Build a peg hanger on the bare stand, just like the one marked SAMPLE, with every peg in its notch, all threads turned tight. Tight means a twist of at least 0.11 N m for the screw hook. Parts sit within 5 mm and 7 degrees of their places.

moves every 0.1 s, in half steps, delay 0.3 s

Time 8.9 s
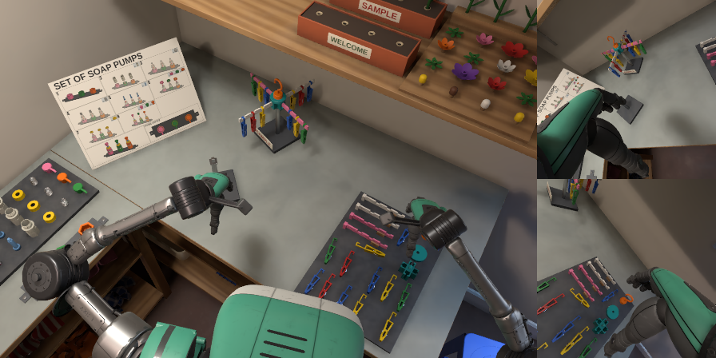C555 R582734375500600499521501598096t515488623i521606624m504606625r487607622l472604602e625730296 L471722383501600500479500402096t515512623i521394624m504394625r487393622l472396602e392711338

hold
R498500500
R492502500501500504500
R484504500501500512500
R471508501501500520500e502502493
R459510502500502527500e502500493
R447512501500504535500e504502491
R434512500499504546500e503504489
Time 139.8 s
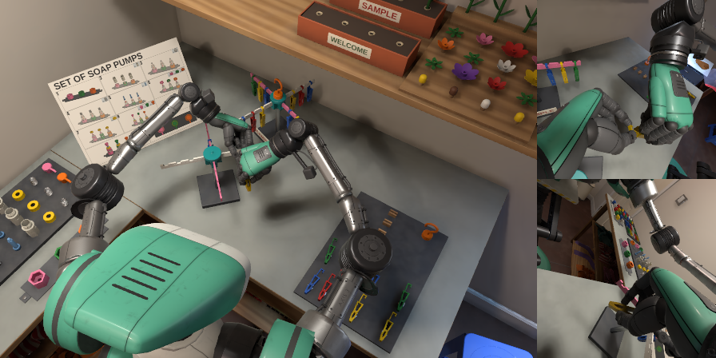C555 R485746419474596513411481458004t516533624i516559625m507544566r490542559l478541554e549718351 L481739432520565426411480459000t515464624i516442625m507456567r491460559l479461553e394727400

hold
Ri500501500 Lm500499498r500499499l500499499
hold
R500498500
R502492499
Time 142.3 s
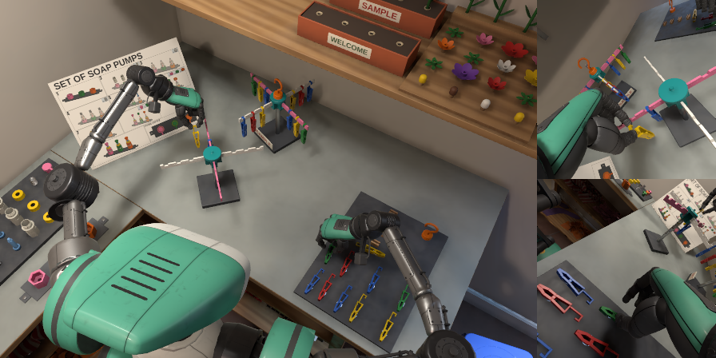C555 R541782386499600499409500541009t515530624i515565625m506544573r490541565l478540559e581723299 L444747469502600497404501474000t516464624i516442625m507455562r490457556l478459551e380721397

hold
R500498500
hold
R500500500 L500498500502500499500
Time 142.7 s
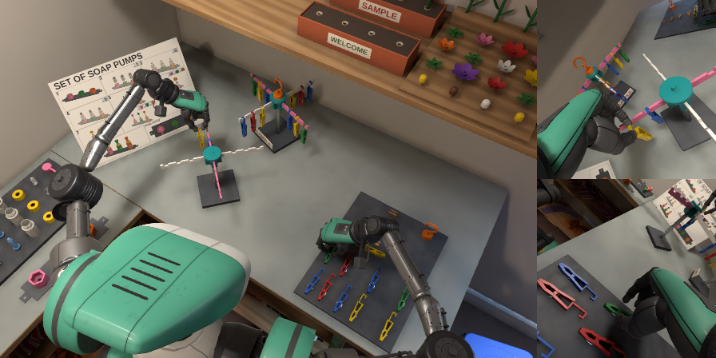C555 R541786386499600499409499542009t515530624i515565625m506543574r490540566l479540559e581725299 L446750469502600497403501474000t516464624i516442625m507455562r490457556l478459551e382723398

R500504500499498498500 L504498500
R499512503 L506500500503500497500
R499518503 L512502502505500496500
R500522500 L512504502507500495500
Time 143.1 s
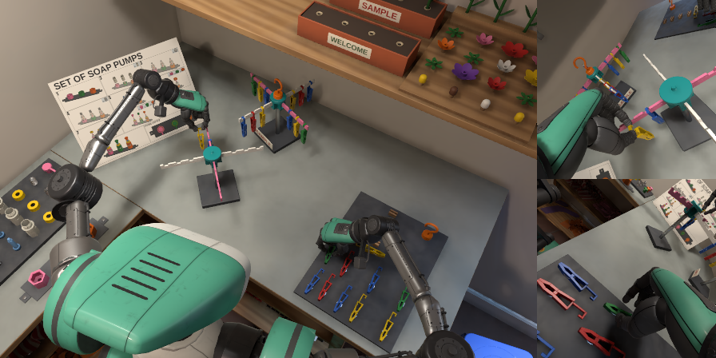C555 R541786386499600499409499542009t515530624i515565625m506543574r490540566l479540559e581725299 L446749469502600498403502474000t515464624i516442625m507455562r490457556l478459551e382723398

R500520500 L513506501
R500516500 L512506502e500496500
R500510500e499496503 L512504502e508494503
L512502504e510496503
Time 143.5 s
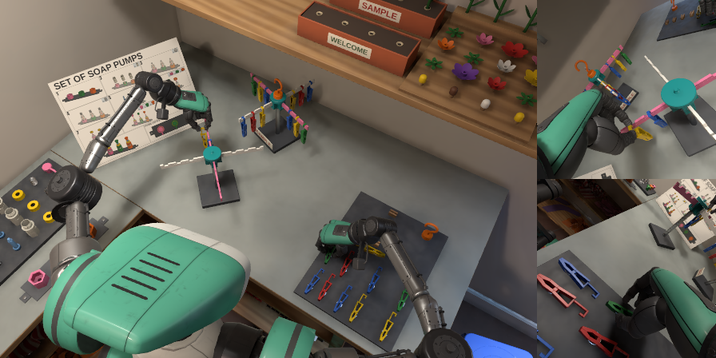C555 R541789386500600498409500541009t515530624i515565625m506543574r490540566l479540559e581726300 L449750470505600501403505474000t515464624i516442625m507455562r490457556l478459551e381724397

L512502502
L509502501
R500500500
hold
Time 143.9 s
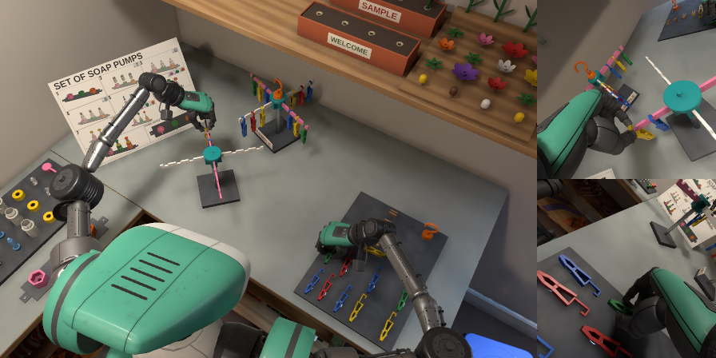C555 R541791386500600499409500541009t515530624i515565625m506543574r490540566l479540559e581726300 L451751470505600501403505474000t515464624i516442625m507455562r490457556l478459551e382723398

hold
hold
Rt500504500i500496500 L500502500500502500500
L500506500502504499500
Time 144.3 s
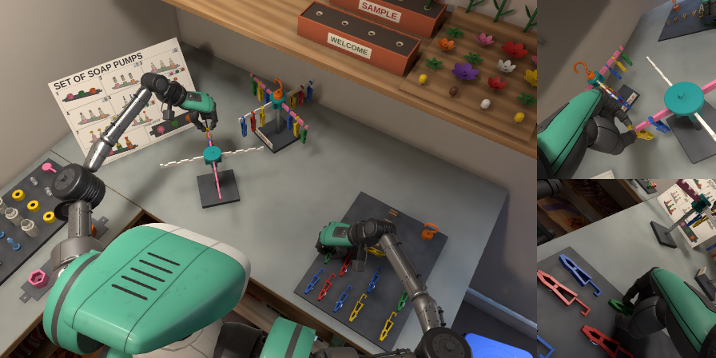C555 R541791386500600498409500541009t515530624i515565625m506543574r490540566l479540559e581726300 L452751471505600501403505474000t515464624i516442625m507455562r490457556l478459551e383723398

Rt500504500i500496500 L499510498502504499500
Rt500504500i500495500 L495510498
L493508499
Rt500501499i500498499 L493506499
